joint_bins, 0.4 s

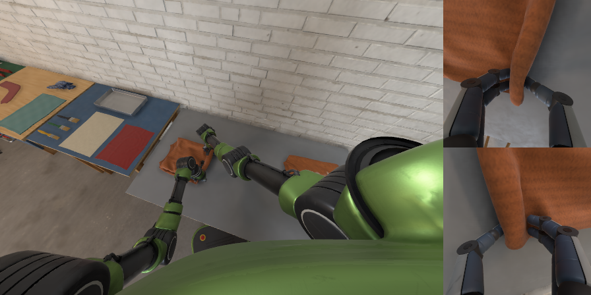R joints -17 38 32 -19 -91 -34, 630 -80 27, 17 15 -97, 56 80 22, 33, tips 0 -25 146, 12 25 146, -12 25 147. L joints -22 3 85 27 -90 75, 459 45 27, 20 14 -97, -55 -80 -23, 14, tips 0 15 143, 12 -16 145, -12 -16 145. Torso joints 740. Base. Head -15 58. Camera 101 -18 931, 51 -14 -85, -26 -97 0

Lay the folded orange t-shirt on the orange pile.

128 128 128 128 128 128 22 128 135 126 128 122 127 128 121 127 128 128 127 128 129 128 60 128 135 130 128 123 129 128 123 129 128 128 128 128 128 128
